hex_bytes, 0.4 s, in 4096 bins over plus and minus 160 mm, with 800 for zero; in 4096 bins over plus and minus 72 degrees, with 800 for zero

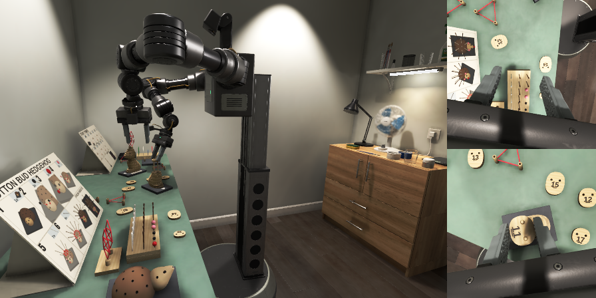R -345 311 1154, -31 87 -38, -78 0 63, 35. L -319 160 854, -3 97 24, 99 0 11, 58. Base. Camera 480, 0 22 98, 100 -2 0

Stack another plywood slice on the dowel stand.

6CC802A20800800800C5C800800800800800800791800800800
